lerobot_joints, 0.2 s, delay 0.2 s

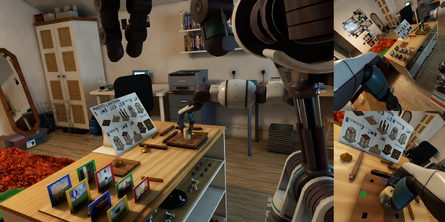R joints -29 38 34 115 27 -61 38, 350 -672 84, 2 0 -100, 76 -65 1, 27, tips 22 31 153, 34 79 156, 8 78 154. L joints 89 127 -56 135 132 -72 -32, 247 454 572, 0 0 -100, -71 70 0, 119, tips 22 14 152, 30 -130 154, 6 -130 154. Torso joints 559. Base. Camera 202 705 568, 17 -95 -25, -98 -16 -8
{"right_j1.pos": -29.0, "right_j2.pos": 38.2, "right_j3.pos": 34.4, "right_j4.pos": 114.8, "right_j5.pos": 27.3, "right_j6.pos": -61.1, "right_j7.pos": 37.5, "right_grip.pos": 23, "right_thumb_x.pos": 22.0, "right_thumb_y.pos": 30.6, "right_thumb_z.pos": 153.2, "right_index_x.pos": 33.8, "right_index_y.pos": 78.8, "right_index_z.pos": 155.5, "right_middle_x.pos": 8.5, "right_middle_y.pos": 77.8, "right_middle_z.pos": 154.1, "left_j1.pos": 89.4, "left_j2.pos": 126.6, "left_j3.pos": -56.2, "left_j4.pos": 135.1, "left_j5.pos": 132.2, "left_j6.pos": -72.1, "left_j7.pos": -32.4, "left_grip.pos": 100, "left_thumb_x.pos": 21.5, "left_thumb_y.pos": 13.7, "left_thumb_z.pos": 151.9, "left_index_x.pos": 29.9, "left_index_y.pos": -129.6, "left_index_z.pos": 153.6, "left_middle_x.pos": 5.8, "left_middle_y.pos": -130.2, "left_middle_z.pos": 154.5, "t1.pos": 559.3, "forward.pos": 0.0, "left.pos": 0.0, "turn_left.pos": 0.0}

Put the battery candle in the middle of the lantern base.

{"right_j1.pos": -28.6, "right_j2.pos": 37.7, "right_j3.pos": 33.6, "right_j4.pos": 114.1, "right_j5.pos": 26.6, "right_j6.pos": -60.3, "right_j7.pos": 37.4, "right_grip.pos": 10, "right_thumb_x.pos": 25.5, "right_thumb_y.pos": 57.4, "right_thumb_z.pos": 145.3, "right_index_x.pos": 31.1, "right_index_y.pos": 62.4, "right_index_z.pos": 150.4, "right_middle_x.pos": 8.2, "right_middle_y.pos": 67.9, "right_middle_z.pos": 150.0, "left_j1.pos": 89.4, "left_j2.pos": 126.6, "left_j3.pos": -56.1, "left_j4.pos": 135.1, "left_j5.pos": 132.2, "left_j6.pos": -72.2, "left_j7.pos": -32.4, "left_grip.pos": 100, "left_thumb_x.pos": 21.5, "left_thumb_y.pos": 13.7, "left_thumb_z.pos": 151.9, "left_index_x.pos": 29.9, "left_index_y.pos": -129.6, "left_index_z.pos": 153.6, "left_middle_x.pos": 5.8, "left_middle_y.pos": -130.1, "left_middle_z.pos": 154.5, "t1.pos": 559.2, "forward.pos": -0.2, "left.pos": 0.0, "turn_left.pos": 0.0}
